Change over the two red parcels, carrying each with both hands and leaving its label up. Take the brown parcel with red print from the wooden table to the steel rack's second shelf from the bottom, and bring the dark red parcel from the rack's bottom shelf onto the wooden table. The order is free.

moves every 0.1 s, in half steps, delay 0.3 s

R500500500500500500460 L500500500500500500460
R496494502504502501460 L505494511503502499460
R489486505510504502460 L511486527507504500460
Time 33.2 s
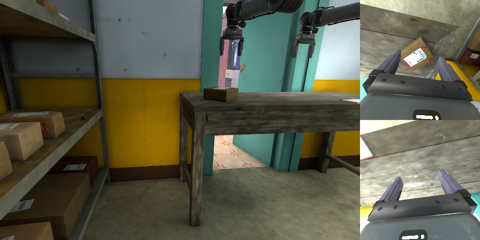C516 R686482573500600500401500485094e711431486 L568482539500600500401500485094e593436452

R480476508515506503500 L518476544513508499500
R473468511518506505460 L526470557518510498460
R469462513524508507460 L530462572523512499460
R464454514531510507460 L537454584526514498460
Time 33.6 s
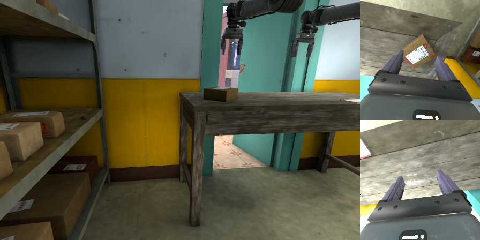C516 R684479574499600507401499488070e712431484 L570479544500600505401501489067e594435455

R460450516533512508460 L539450591527516499462
R461448517533512508500 L543448593528516498500
R461448517533512508500 L543450593528516498500
R461448517533512508500 L541450592528516498500
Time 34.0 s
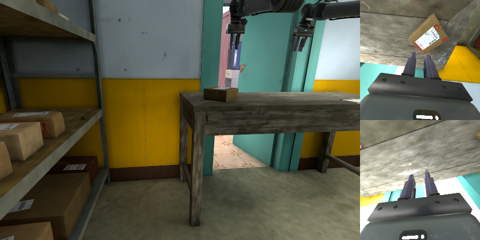C516 R676469577494596529400496495012e715433480 L577469562503597524400503500009e599433463

R463450515530510509500 L538452585526514498500
R466454513527510507500 L535456576523512499500
R473462511523508506500 L528464561520510499500
R480472508518506505500 L522470549517508500500
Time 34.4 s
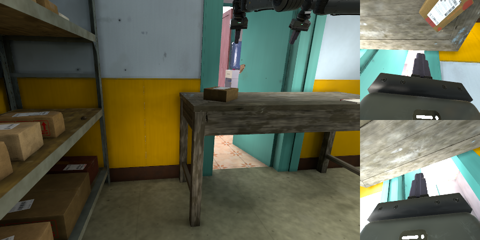C516 R668458581492585551401490502000e724433482 L586458582508590542401503512000e605429473

R482476505515504503500 L518476541514508497500
R483476507515504503500 L517478539513508499500
R488482506510504502500 L512484528510504500500
L506494512
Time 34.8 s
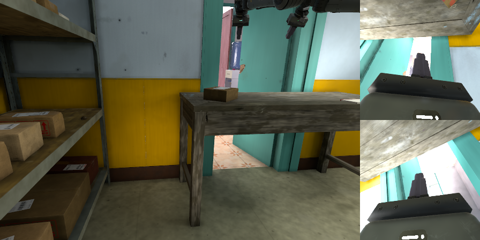C516 R662451582492576564401485506000e732429489 L592452594512584553402502520000e608425479

hold
hold
hold
B501498502
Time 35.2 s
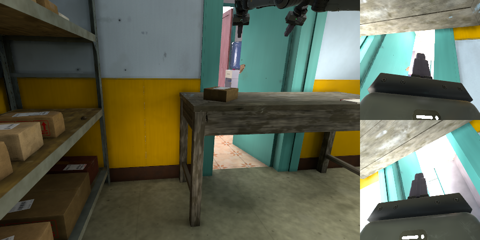C516 R661448583493573568402484507000e734427492 L593450597513582556402501521000e609424481

B502494509
B504488517
B506482526
B508476534
B509470542
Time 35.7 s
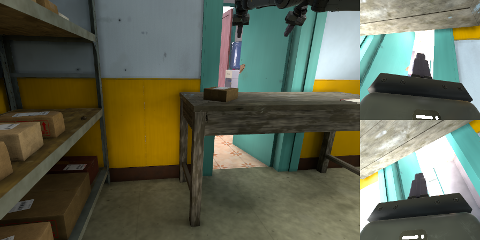C516 R660448584491573567401484505000e735427495 L592450597512582556402501520000e611424481

B511465549
B514461556
B516457562
B517454567
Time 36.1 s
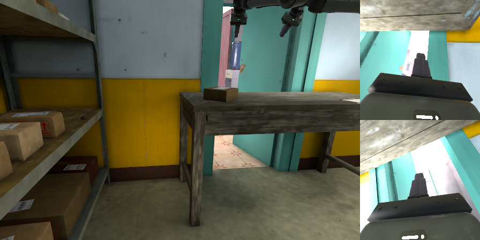C516 R654448588484573566401484494000e738427510 L585450594506582557400501508000e617424480

B518451572
B519448575
B520446578
B521445580
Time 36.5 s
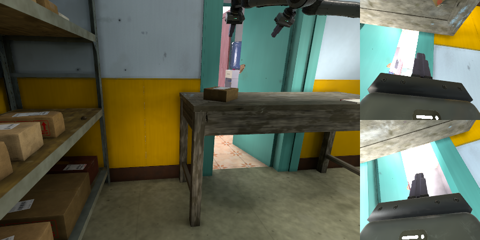C516 R644448594473573562404484477000e740427528 L575450587496582558400501492000e624424481

B522445581
L500498500 B521445581
B521445580
B520446578
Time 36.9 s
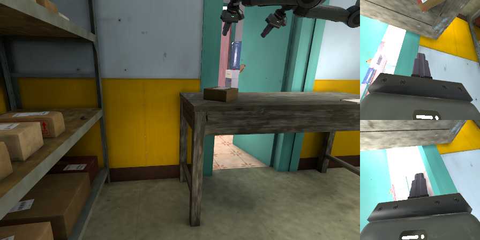C516 R626448599458573553413484453000e735427565 L561450574481582555406501465000e639424486

B520448576
L498500500 B519450572
B517453568
B515457563
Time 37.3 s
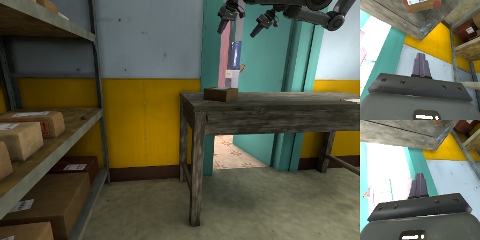C516 R609448599446573541428484433000e723427592 L553449559468582548417501444000e649424492

B514461557
B512465550
B510470542
B508476535
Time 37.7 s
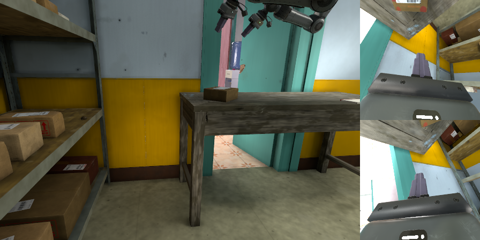C516 R596448596439573529443484420000e709427612 L548449546459582541431501428000e656424499

B506481527
B504487519
B502493510
hold
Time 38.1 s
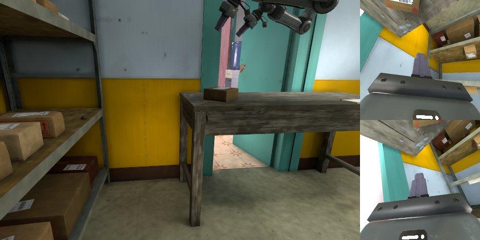C516 R588448593436573522452484414000e701427620 L547449538455582536439501421000e659424503

hold
hold
hold
hold
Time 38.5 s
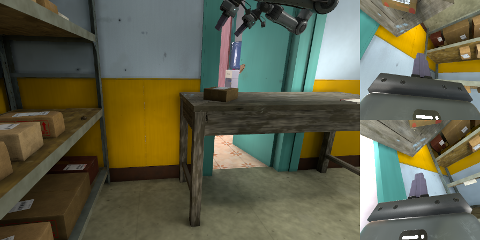C516 R586448592435573520456484412000e698427623 L546449535453582534442501418000e660424505

R500504500 L500504500
R500512500e500512500 L500512500e500512500
R500520500e500522500 L500520500e500522500
R500528500e500530500 L500528500e500530500
R500532500e500534500 L500532500e500536500
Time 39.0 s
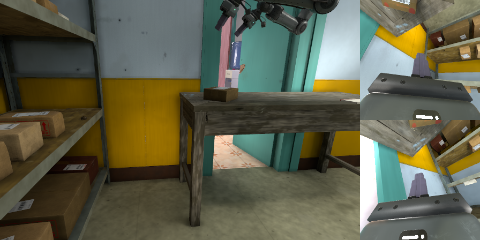C516 R586449592435573520455484412000e698428623 L546450535454582534442501418000e660425504

R500542500e500540500 L500542500e500540500
R500550500e502542498 L500550500e502542500
R500550500e502542498 L500550500e502542500
R500546500e502542500 L500546500e502542498
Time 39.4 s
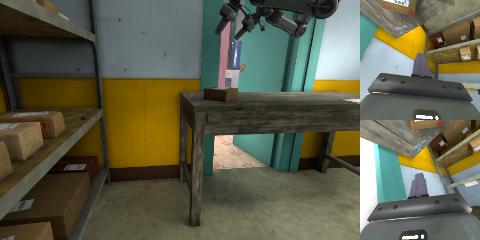C516 R586456592435573520455484412000e698436623 L546457535453582534442501418000e660432504

R500540500e500540500 L500540500e500542500
R500540500e500540500 L500540500e500542500
R500540500e500540500 L500540500e500540500
R500538500e500540500 L500538500e500540500
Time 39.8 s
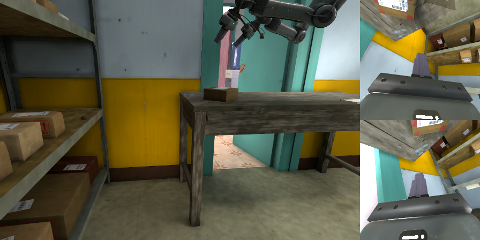C516 R586467592435573520456484412000e699445623 L546468535453582534442501418000e660442504

R500540500e500540500 L500540500e500540500
R500538500e500540500 L500540500e500540500
R500542500e500540500 L500542500e500540500
R500540500e500540500 L500540500e500540500
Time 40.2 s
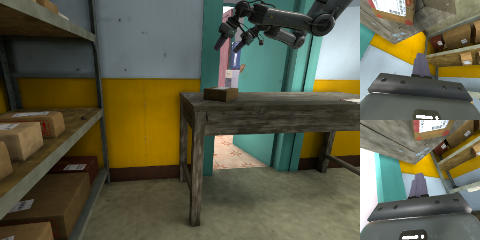C516 R586475592435573520455484412000e699454623 L546477535454582534442501418000e660450504

R500538500e500540500 L500538500e500540500
R500536500e500540500 L500536500e500540500
R500540500e500540500 L500540500e500540500
R500540500e500540500 L500540500e500540500
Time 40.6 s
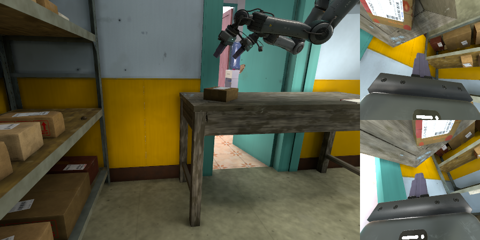C516 R586485592435573520456484412000e699463623 L546486535454582534442501418000e660459504

R500542500e500540500 L500542500e500540500
R500538500e500540500 L500538500e500540500
R500540500e500540500 L500538500e500540500
R500540500e500540500 L500540500e500540500
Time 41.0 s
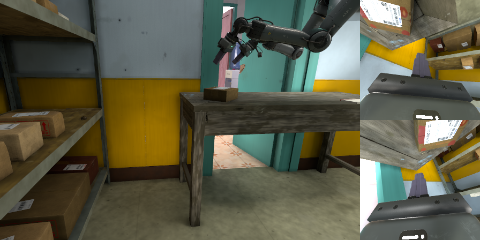C516 R586492592435573520456484412000e699470623 L546493535454582534442501418000e660466504

R500540500e500540500 L500540500e500540500
R500538500e500540500 L500538500e500540500
R500538500e500540500 L500540500e500540500
R500538500e500540500 L500540500e500540500
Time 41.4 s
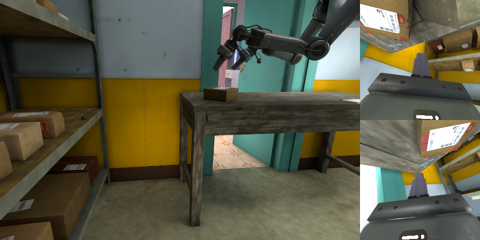C516 R586502592435573520455484412000e699481623 L546503535453582534442501418000e660477504

R500540500e500540500 L500540500e500540500
R500540500e500540500 L500540500e500540500
R500540500e500540500 L500538500e500540500
R500534500e498538502 L500534500e500540500
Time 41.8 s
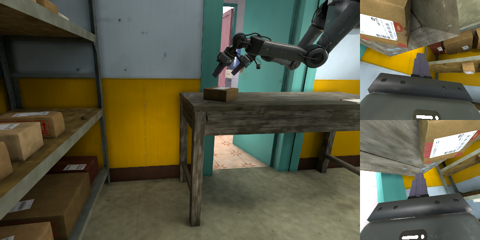C516 R586511592435573520456484412000e699490623 L546512535454582534442501418000e660486504

R500526500e495536503 L500526500e498538502
R500518500e498526502 L500518500e500526502
R500510500 Le500512500
hold
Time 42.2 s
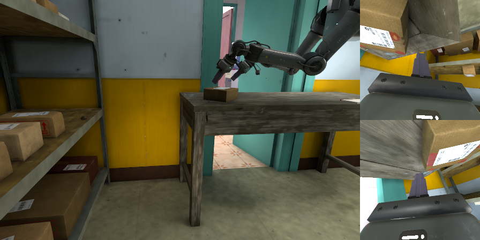C516 R586519592435573520455484412000e698498623 L546520535454582534442501418000e660495504

L500502500
hold
hold
hold
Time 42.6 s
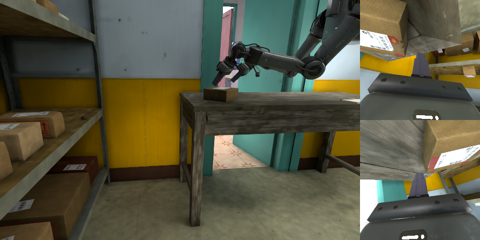C516 R586520592435573520455484412000e698500623 L546521535453582534442501418000e660496504

R495516505498500500500 L491518506501502496500
R489532512 L481534512503504495500
R484546519496498497500 L471546521506508493500
R483554525495498497500 L468558524506510489500
R481564525494500499500 L466564528506510489500
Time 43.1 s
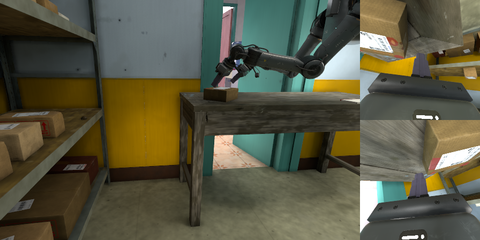C516 R585524593435574519455483412000e699501621 L544525536456582536441503419000e657495505

R480562516496500499500 L472564529506508489500
R488542491 L503542527506506493500
R493520466498500500500 L530520521
R500508461 L540512514
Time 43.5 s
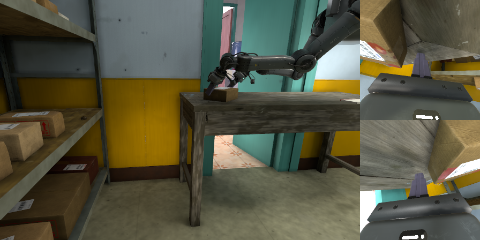C516 R581537598437576516456481412000e702504613 L537539543466584543436513424000e646486505

R501506467 L532506513
R497500477 L521500508
R495498483 L515500507
R500500490 L509502504
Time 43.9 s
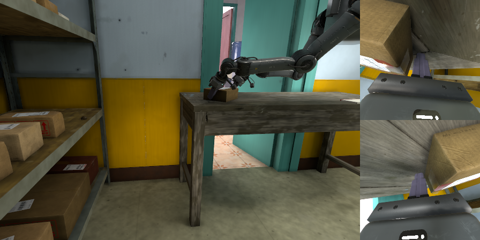C516 R580540591437576515456480413000e700504611 L544542546467583544435514425000e651490508

hold
R500502500
hold
hold
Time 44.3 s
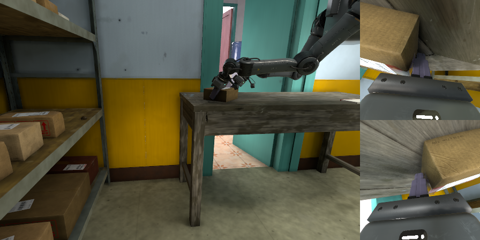C516 R580540588437576515456480413000e699503610 L546542547467583544435514425000e654491508

hold
R499500496 L502500502
R495500493 L505500505
R492500490 L508500510
R490500488 L512500513
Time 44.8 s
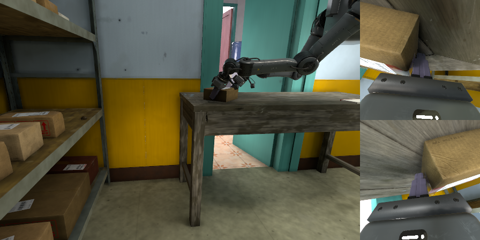C516 R579540588437576515456480413000e699503610 L546542547467583544435514425000e654491508

R490500488 L511500515500502498500
hold
hold
hold
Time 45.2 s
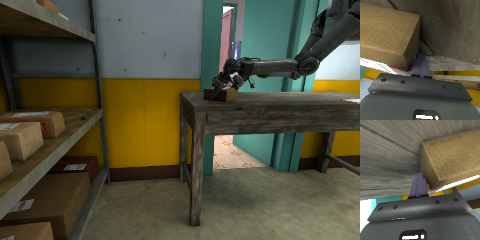C516 R579540587437576516455481413000e697503610 L547542548466584543436513424000e655492508

R492496488 L509498514
R492490488 L509490514
R492480488498496502500 L509482514500502498500
R490468488498494502500 L510476512502500498500
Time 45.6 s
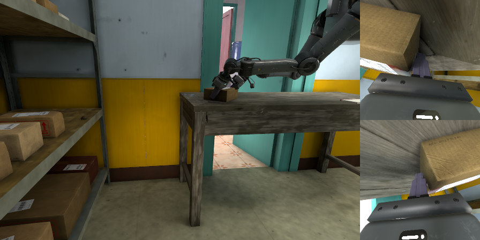C516 R579540587438576516454482413000e697503610 L547541548466584543436513424000e655492508

R486466489497490504500 L514474509502496498500
R486468489497486504500 L519476506502492498500
R484474490497480504500 L525482505502488498500
R482480490497476504500 L530488502502484498500
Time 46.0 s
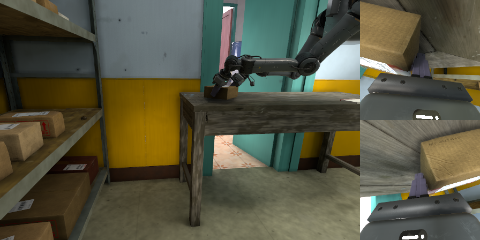C516 R578536588438577515456482412000e696502610 L548537547465584542438513422000e656492509

R477484491497472504500 L535492501502480498500
R476486489497470504500 L536492501502478498500
R479488485497472504500 L536492501502478498500
R496498499500500500500 L496496501500500500500
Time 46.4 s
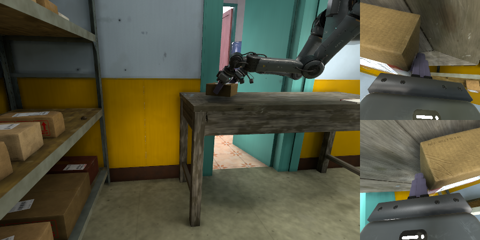C516 R576533589436577506470482406000e698504606 L552534544460584537450513414000e663497508

hold
hold
R498496498
hold
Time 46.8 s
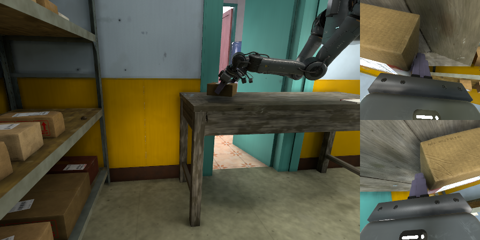C516 R575533589437577506471483406000e698504606 L553534544459584535452513413000e664497507

R496496497 L501498504
R495496495
R494496491500498502500 L505498507502500500500
R493494486 L506498509
R492496488498496502500 L508498512502500500500
